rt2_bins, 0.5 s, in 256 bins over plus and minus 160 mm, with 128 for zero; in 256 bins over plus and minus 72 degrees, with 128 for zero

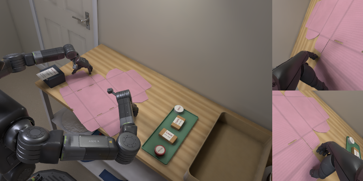R 529 -257 889, -24 2 -97, 97 -4 -25, 62, tips 15 8 125, 21 85 125, 4 85 125, -12 86 122, -28 88 109. L 655 208 885, -3 30 -95, -83 53 19, 96, tips 15 12 123, 24 -105 124, 6 -106 125, -10 -40 66, -21 -39 60. Base. Camera -153 -677 1893, 63 34 -70, 56 -83 9

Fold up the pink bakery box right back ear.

0 127 129 122 128 128 128 88 128 128 128 128 128 128 128 128 128 128 128 128 128 128 128 128 128 128 128 128 128 0 128 128 128 128 128 128 128 128 128 128 128 128 128 128 128 128 128 128
